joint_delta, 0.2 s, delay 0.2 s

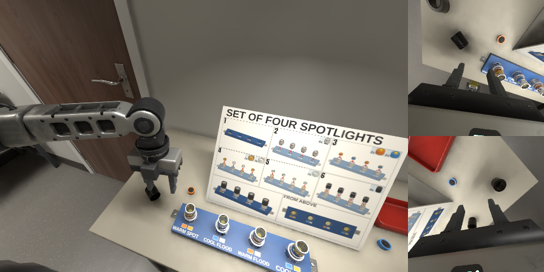R joints 85 98 -98 124 -97 78 -110, 290 -410 112, 0 0 -100, -68 -73 0, 54. L joints 70 57 -81 127 84 -92 77, 315 193 116, -12 -2 -99, 12 -99 0, 52. Torso joints 428. Base. Camera 120 22 508, 71 20 -67, 27 -96 0

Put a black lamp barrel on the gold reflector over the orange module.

L481542521386602500492500 B500500500
